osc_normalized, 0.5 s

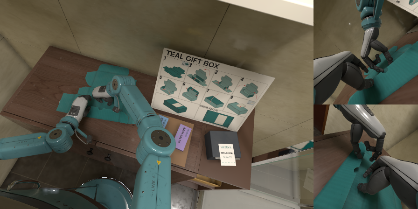R 520 74 17, 1 -1 -100, 2 100 -1, 13, tips 15 27 124, 15 66 126, 7 43 74. L 480 124 48, 54 7 -84, -83 -12 -55, 13, tips 15 -27 124, 15 -67 125, 6 -43 74. Base. Camera 211 -199 797, 43 5 -90, 28 -96 8

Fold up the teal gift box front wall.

[0.000, 0.000, 0.000, 0.000, 0.000, 0.000, 0.74, 0.000, 0.007, 0.000, -0.002, 0.006, -0.001, 0.000, 0.000, 0.000, -0.166, -0.025, 0.138, 0.000, 0.000, 0.000, 0.55, 0.000, 0.000, 0.000, 0.000, 0.000, 0.000, 0.000, 0.000, 0.000, 0.000, 0.000, 0.000]
